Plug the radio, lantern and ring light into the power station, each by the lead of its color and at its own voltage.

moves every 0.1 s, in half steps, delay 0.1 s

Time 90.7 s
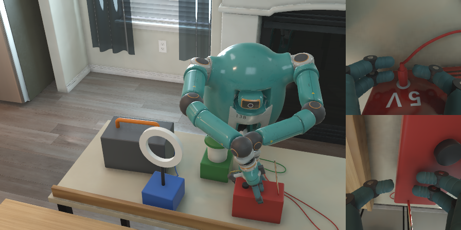C534 R571772517534594499504500600026t500479629i512525628m488519630e510715581 L564794547499600497593499464025t500521629i512480630m488479630e630731586

Ri500488497
Rt500506497i500491499m500496498
R496506498t500488506i500502505m500510504 L501498498
R496492498t500487507i500504507m500512505 L502486501e505484498
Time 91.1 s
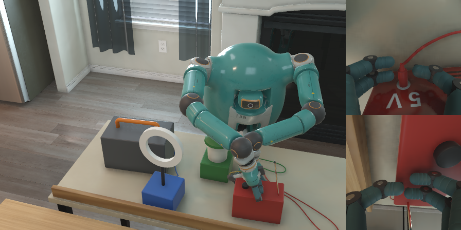C534 R571772517534594499504500600003t500492623i512516625m488508625e510715581 L564794547499600497593499464025t500521629i512480630m488479630e630731586

R496476498i500506507 L502472505500502500500
R496454504500504500500i500505505 L504462513500506500500
R491438513502512501500i500501500e480458508 L507456521500512500500
R482430527503526504500i500499498e461442516 L514462530496528503500
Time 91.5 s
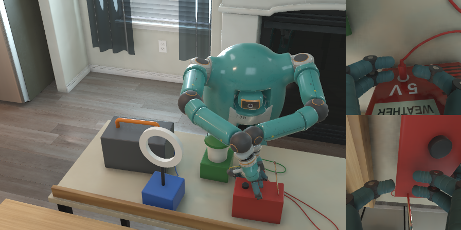C534 R570765517534594498507500600024t500479629i512521633m488520630e509712581 L565787549499600496592499461025t500521629i512480630m488479630e632727585

R471428539502538505500 L518472536492544503500
R462430548496546503500 L521486538487554503500
R459436555489552499500 L522496536485560504500
R455438562488558496500 L525502539484568501500
